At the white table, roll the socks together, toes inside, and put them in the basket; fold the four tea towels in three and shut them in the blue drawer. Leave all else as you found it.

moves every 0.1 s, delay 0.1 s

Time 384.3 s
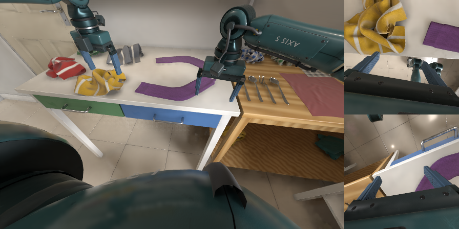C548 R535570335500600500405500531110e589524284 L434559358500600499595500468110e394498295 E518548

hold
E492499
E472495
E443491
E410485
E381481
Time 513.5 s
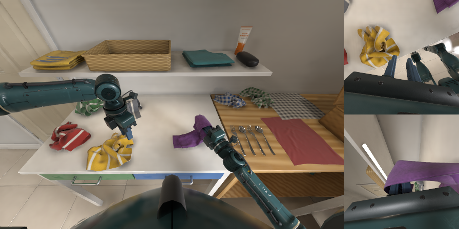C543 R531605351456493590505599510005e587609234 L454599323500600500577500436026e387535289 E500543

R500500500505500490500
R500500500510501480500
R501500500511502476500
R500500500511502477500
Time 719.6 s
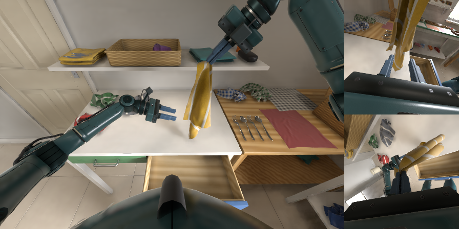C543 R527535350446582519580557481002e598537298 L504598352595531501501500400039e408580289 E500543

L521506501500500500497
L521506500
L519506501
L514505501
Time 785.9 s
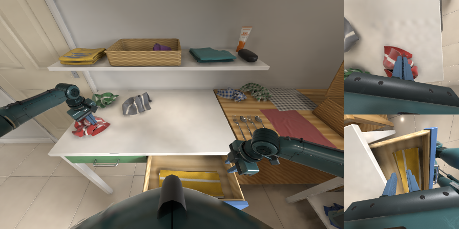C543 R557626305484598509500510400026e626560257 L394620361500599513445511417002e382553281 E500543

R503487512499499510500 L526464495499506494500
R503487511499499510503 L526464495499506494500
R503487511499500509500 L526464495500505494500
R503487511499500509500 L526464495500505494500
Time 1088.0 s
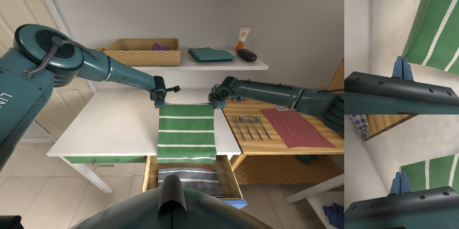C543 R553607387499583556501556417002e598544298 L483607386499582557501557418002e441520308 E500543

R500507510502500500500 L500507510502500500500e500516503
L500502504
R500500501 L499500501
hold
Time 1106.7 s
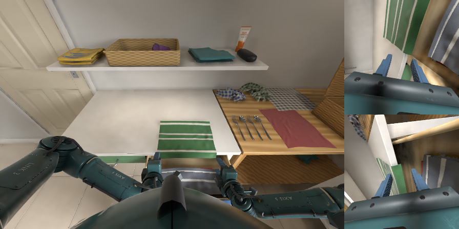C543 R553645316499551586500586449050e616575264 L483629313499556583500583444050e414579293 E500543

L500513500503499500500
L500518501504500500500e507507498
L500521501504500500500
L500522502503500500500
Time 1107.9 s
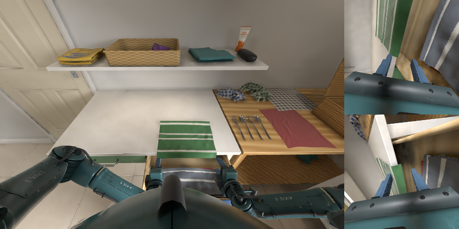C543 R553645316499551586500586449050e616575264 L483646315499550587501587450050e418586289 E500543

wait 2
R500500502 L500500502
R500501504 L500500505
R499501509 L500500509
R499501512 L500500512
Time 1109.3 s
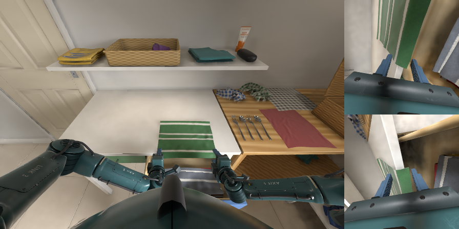C543 R552646330499550587501587450050e613576269 L483647329499550587501587450050e418582292 E500543

R500501503
hold
hold
hold
R500497499500500500497 L500499499500501500497
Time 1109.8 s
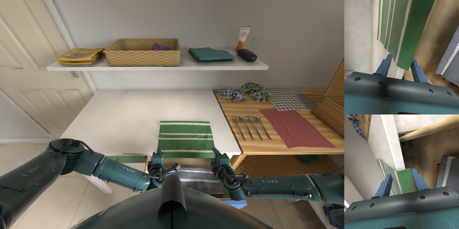C543 R552646331499550587501587450050e612576269 L483647330499550587501587450050e418582293 E500543

R500495499 L500497498
R500494499500500501496 L499496498
R500495499500500501489 L499496498
R500495498 L500496498
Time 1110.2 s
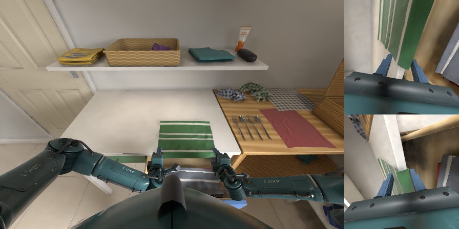C543 R552645331499550587501587450043e613575269 L483646330499550587500587450050e418581293 E500543

R499495497500500500491 L500495498
R500495497e500497502 L500495498500500500480
R500496498501500500490 L500496497500500500467
R500497498501500500490 L500497497
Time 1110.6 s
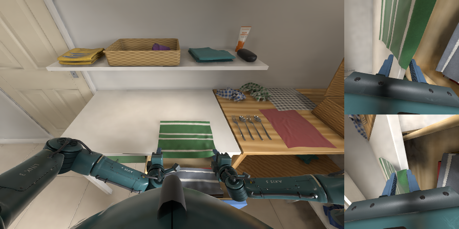C543 R551643329499550587500587450027e614574269 L483644329499550587500587450038e417581293 E500543

R500499497500500500491 L500498497500500500471
R500501497500500500483 L500501498
R500503497 L500503498
R500503498 L500503498
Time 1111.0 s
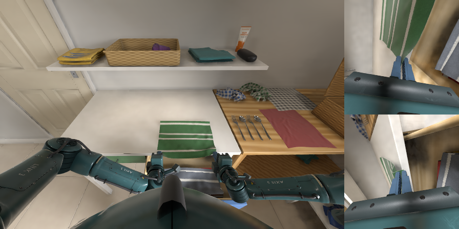C543 R551642329499549587500587451002e614574269 L483643328499550587500587450002e417581293 E500543

hold
hold
hold
R500500499
R500499497
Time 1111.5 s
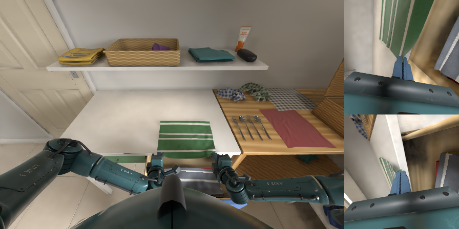C543 R551643328499549587500587451001e614574268 L483643327499550587500587450002e417581293 E500543

R501499493499501499500
R501499490499501499510
R500499489500500500505
R500500490500500500514
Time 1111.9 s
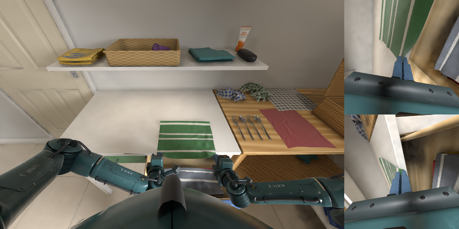C543 R552642325500550586501586450008e615574268 L483643327499550587500587450002e417581293 E500543

R500501492
R500502495500500500528
R500504498
R500506500500500500523
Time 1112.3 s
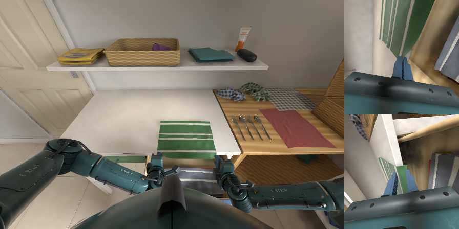C543 R552643322500550587501587450027e615575266 L483643327499550587500587450002e417581293 E500543

R499507503
R500508505500500500510
R500506505
R500504503
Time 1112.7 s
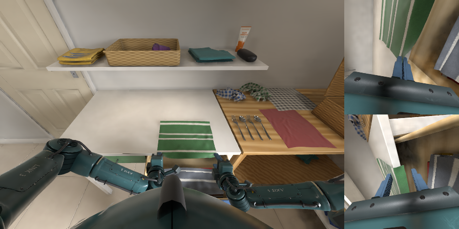C543 R552646323500550587501587450050e614576267 L483643327499550587500587450002e417581293 E500543

R500502502
hold
hold
hold
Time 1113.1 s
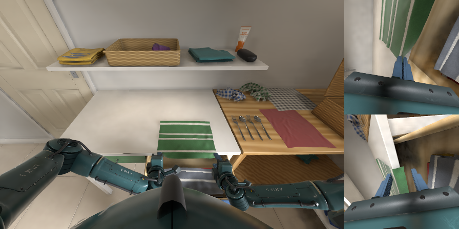C543 R552647324500550586501586450050e613577267 L483643327499550587500587450002e417581293 E500543

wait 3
R500500501
R500500503500500500504
R499501505
R499501507500500500505
R499501509
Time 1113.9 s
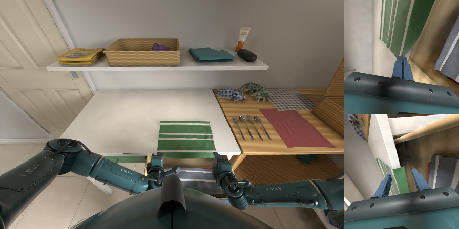C543 R551647325499550587501587450054e613577267 L483643327499550587500587450002e417581293 E500543

R500501510
R500501510e498497506
R500500510
R500500510
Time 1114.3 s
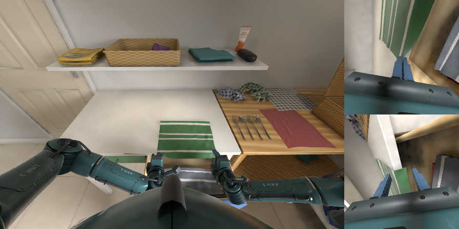C543 R551647329499550587501587450056e612577269 L483644327499550587500587450002e417581293 E500543

R499500509
R500500506
R500500504
hold
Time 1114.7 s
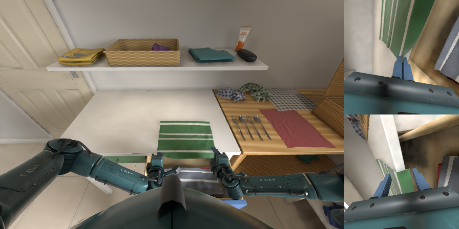C543 R551647332499550587501587450056e611576271 L483644327499550587500587450002e417581293 E500543

hold
hold
R500498500500499500497
R500496499
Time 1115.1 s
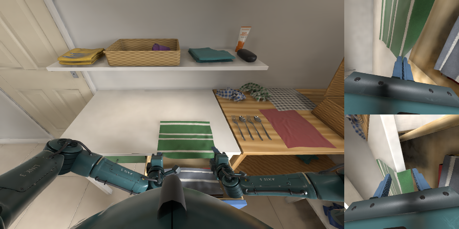C543 R551647333499550587501587450055e611576271 L483644327499550587500587450002e417581293 E500543

R500495498
R500496497500500501494
R500497496
R500497496500500500497
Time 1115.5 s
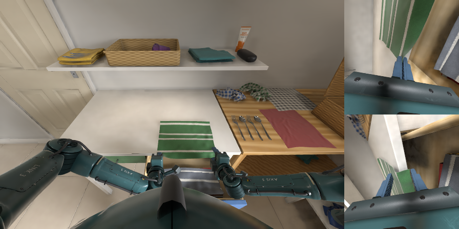C543 R551646332498550587500587450047e612575270 L483644327499550587500587450002e417581293 E500543

R500497496
R500497496500500500494
R500497496
R500496497500500500493
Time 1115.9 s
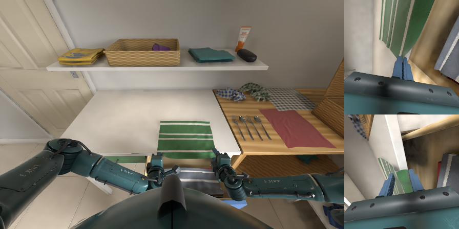C543 R551644330498550586500587450038e613575269 L483644327499550587500587450002e417581293 E500543

R500496497
R500496497500500500488
R500496498
R500496499
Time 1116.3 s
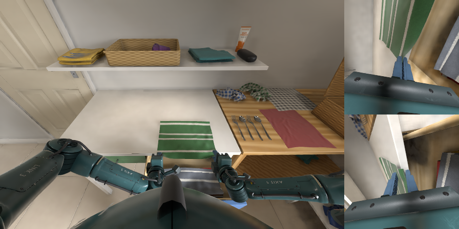C543 R551643329498550586500586450019e614574269 L483644327499550587500587450002e417581293 E500543

R500497500
hold
hold
R500501499500500500491
R501503499500500500481
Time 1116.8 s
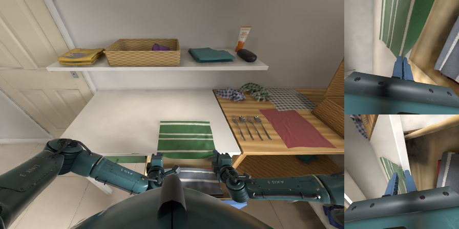C543 R551642329498550586500586450019e614574268 L483644327499550587500587450002e417581293 E500543

R501504499
R500503499
R500502499
hold
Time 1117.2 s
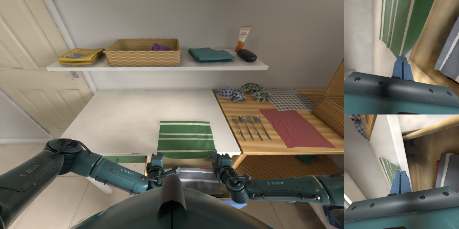C543 R551643328498550586500587450002e614574268 L483644327499550587500587450002e417581293 E500543

hold
hold
R500499498499501499500 L500500498498500500500
R500498495498501499500 L500499496497500499500
R500497490496500500500 L500498494495500499500e498495503
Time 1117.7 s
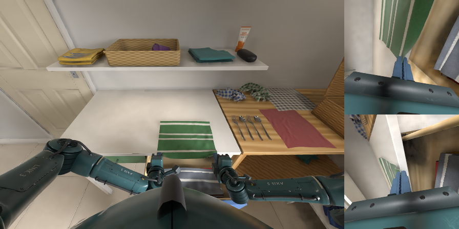C543 R552643328499551586501586449002e614574268 L483644327499550586500586450002e417581293 E500543

R501496485494500500500 L500496491493500500500
R500496482491500500500e506491499 L501495487491500500500
R500497481490500499500e506490500 L501496483490499500500
R500498481489500500500 L500498482489499500500
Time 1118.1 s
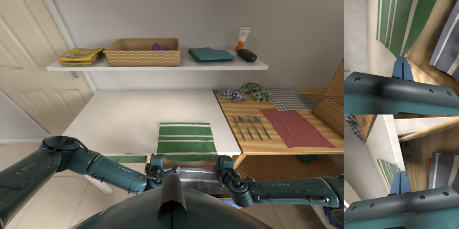C543 R552641322499558582501582442002e616572267 L483642323500558581501581442002e415579293 E500543

R500498480488500500500 L500498481488500500500
R500498480488500500500 L500498481489500500500
R500498480489500500500 L501498481489500500500
R500497481489501500500 L500497481488500500500
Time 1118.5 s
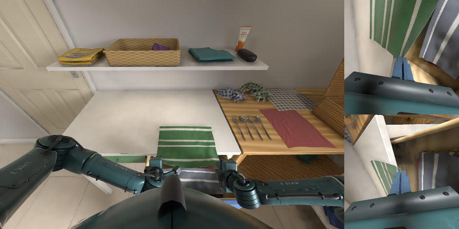C543 R552640314499570571501571430002e619568266 L483641315500571571501571429002e413578293 E500543

R500496481488501500500 L500496481488500500500
R500495481487500500500 L500495481488500500500e497494502
R500494481487500500500 L501495481487500500500
R500494482488500500500 L501494482487500500500
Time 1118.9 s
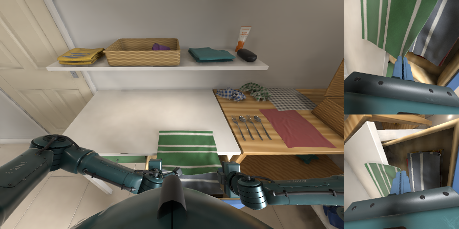C543 R552638305500581558501558419002e621565265 L483639307500582558501558418002e412577293 E500543

R500495484489500500500 L500495483488500500500
R500496488491500500500 L500496488492500500500
R500497492494500500500 L500498492495500500500
hold
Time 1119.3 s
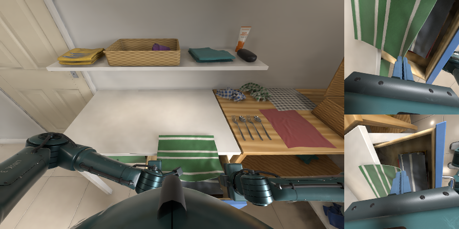C543 R552636299500589545501545411002e622562265 L483637300500590544501544410002e411576294 E500543

R500500499
hold
L500500500499500500500
hold
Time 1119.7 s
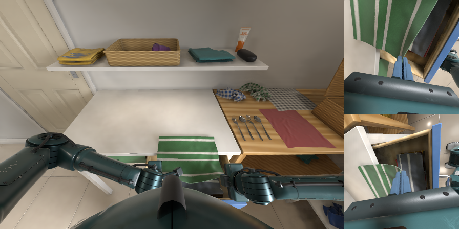C543 R552636298500590543501543410002e622561265 L483637299500591542501542409002e410576293 E500543

hold
hold
R500498501498500500500 L500498501499500500500
R500495503497500500500 L500495503498500499500
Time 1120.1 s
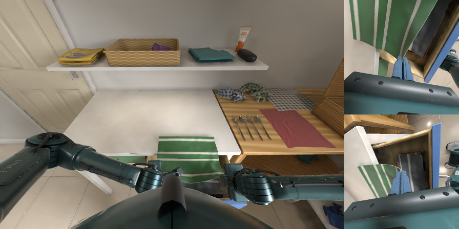C543 R552636298500590543501543410002e622561265 L483637299500591542501542409002e410575294 E500543

R501490506495500500500 L500490505496500499500
R501485508494500500500 L500486507494500500500
R501482510492500500500 L501484508493500500500
R500482510492500500500 L501484509492500500500
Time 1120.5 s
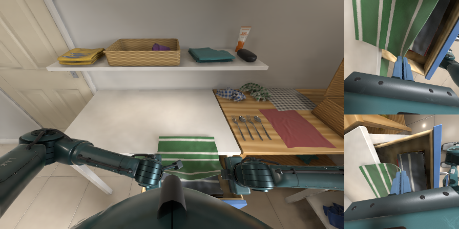C543 R552631300500593536501536407002e623558266 L483632302500593536501536407002e409573295 E500543

R500482511492500500500e498486510 L500484510492500500500
R500484512492500500500 L500485511493499500500
R500487515493500500500 L500488514494499500500
R500491518494500500500 L500492516494500500500
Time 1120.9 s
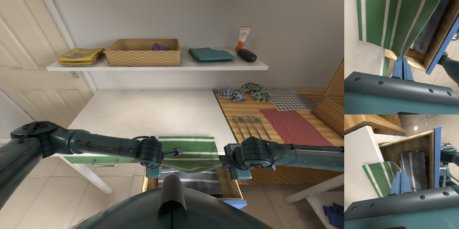C543 R552624305500597525501525403002e622553269 L483626306500597526502526403002e408568296 E500543

R500493520494500500500 L500493517494500500500
R500492520494500500500 L500494518494500499500
R500492520495500500500 L500494518495500499500
R500493520495500500500 L500493518495500500500
